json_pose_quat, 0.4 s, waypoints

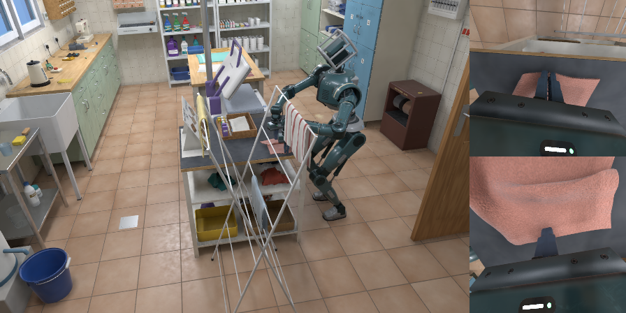R 488 130 16, -2 -1 -100, 97 23 -2, 0. L 468 317 16, 0 0 -100, 99 -16 0, 4. Base. Camera 1034 2109 1134, -11 -84 -52, -99 15 -4
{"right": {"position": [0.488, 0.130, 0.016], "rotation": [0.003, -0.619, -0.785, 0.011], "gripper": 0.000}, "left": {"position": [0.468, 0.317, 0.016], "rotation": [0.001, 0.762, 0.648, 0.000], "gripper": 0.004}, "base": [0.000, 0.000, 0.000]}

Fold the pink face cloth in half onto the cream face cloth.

{"right": {"position": [0.487, 0.130, 0.020], "rotation": [0.005, -0.619, -0.785, 0.011], "gripper": 0.040}, "left": {"position": [0.468, 0.318, 0.012], "rotation": [-0.001, 0.761, 0.648, -0.002], "gripper": 0.000}}
